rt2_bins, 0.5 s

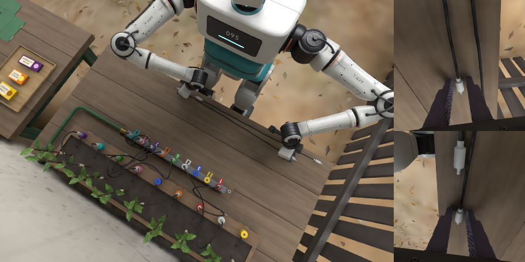R 274 -164 16, -2 -42 -91, 100 -6 0, 24. L 307 453 16, 2 42 -91, -100 5 0, 24. Base. Camera 632 154 1040, -20 -13 -97, -50 86 -2

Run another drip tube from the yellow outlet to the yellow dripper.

0 128 128 128 127 129 128 254 128 128 128 128 128 128 255 128 128 128
